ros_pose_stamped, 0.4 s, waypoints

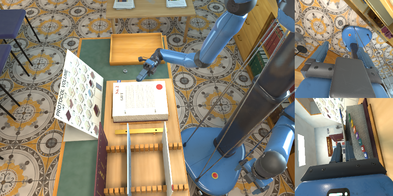R 396 -444 107, 89 45 -8, -4 -9 -99, 15. L 269 281 167, 0 0 -100, 0 -100 0, 94. Base. Camera 743 282 1105, -27 -49 -83, -88 48 1
right_pose: {position: {x: 0.3957, y: -0.4442, z: 0.1074}, orientation: {x: -0.637, y: 0.366, z: -0.376, w: 0.565}}
right_gripper: {position: 0.0147}
left_pose: {position: {x: 0.2694, y: 0.2814, z: 0.1666}, orientation: {x: 1.000, y: 0.000, z: 0.000, w: 0.001}}
left_gripper: {position: 0.0940}
base: {forward: 0.0000, left: 0.0000, turn_left: 0.000}

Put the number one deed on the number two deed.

right_pose: {position: {x: 0.3935, y: -0.4348, z: 0.1403}, orientation: {x: -0.667, y: 0.315, z: -0.382, w: 0.556}}
right_gripper: {position: 0.0146}
left_pose: {position: {x: 0.2699, y: 0.2816, z: 0.1667}, orientation: {x: 1.000, y: 0.000, z: 0.000, w: 0.000}}
base: {forward: -0.0003, left: -0.0003, turn_left: 0.001}
